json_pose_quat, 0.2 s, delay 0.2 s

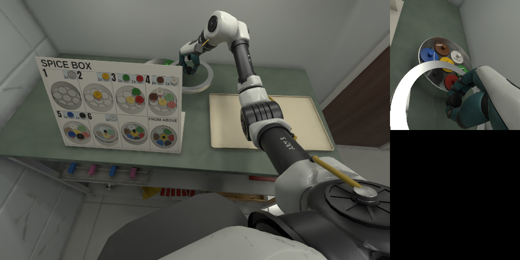R 645 -243 114, -1 0 -100, 81 59 -1, 12, tips 15 34 124, 24 62 126, 7 60 125, -10 42 56, -22 42 50. Base. Camera 100 -32 591, 48 -22 -85, -37 -93 3
{"arm": {"position": [0.645, -0.243, 0.114], "rotation": [0.004, -0.455, -0.890, 0.003], "gripper": 0.012, "thumb": [0.015, 0.034, 0.124], "index": [0.024, 0.062, 0.126], "middle": [0.007, 0.060, 0.125], "ring": [-0.010, 0.042, 0.056], "little": [-0.022, 0.042, 0.050]}, "base": [0.000, 0.000, 0.000]}

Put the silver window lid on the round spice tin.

{"arm": {"position": [0.716, -0.163, 0.113], "rotation": [0.001, -0.528, -0.849, 0.002], "gripper": 0.000, "thumb": [0.016, 0.046, 0.120], "index": [0.023, 0.054, 0.123], "middle": [0.006, 0.055, 0.123], "ring": [-0.010, 0.043, 0.056], "little": [-0.021, 0.042, 0.050]}}
